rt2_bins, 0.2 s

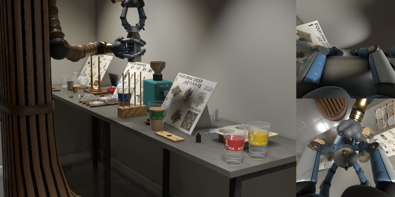R 531 39 536, 0 0 -100, 94 35 0, 76, tips 0 -47 179, 46 0 179, 0 48 179, -49 0 179. L 572 -3 418, 71 -71 3, 49 52 70, 39, tips 0 33 175, 25 2 173, -3 -26 173, -25 -2 172. Base. Camera -735 -2091 604, 53 83 -19, 84 -54 1

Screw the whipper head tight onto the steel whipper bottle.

0 128 128 128 128 128 128 171 128 132 126 121 128 124 129 120 125 140 128 125 128 128 128 128 128 128 223 128 128 128 128 128 128 128 128 128 128 128 128 128 128 128
